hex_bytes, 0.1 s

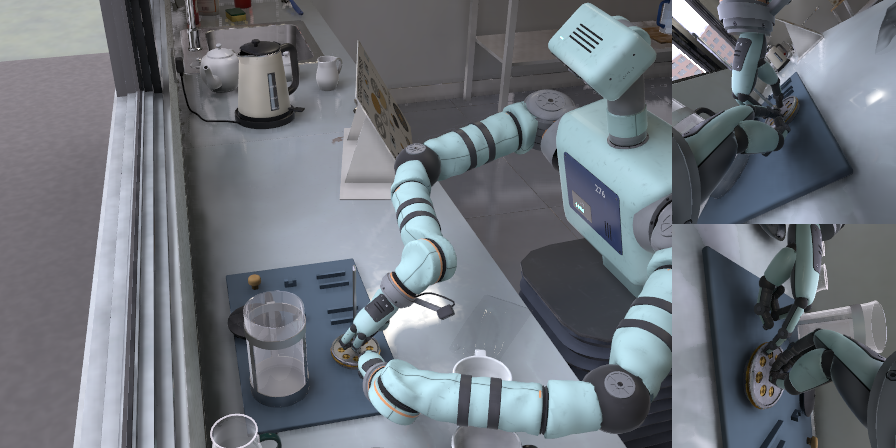R 21 850 992, -29 89 34, -76 0 -65, 5, tips 14 31 103, 19 45 104, 5 53 106. L 41 880 912, -6 94 33, 37 33 -87, 0, tips 28 -66 79, 24 -94 101, 5 -34 54. Base. Camera 889, -1 52 85, 100 2 0

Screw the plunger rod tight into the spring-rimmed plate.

8017F78026C4805590D987FE7F18008008008008008008008027F9800800800800FFF800800800800800800800800800800800800
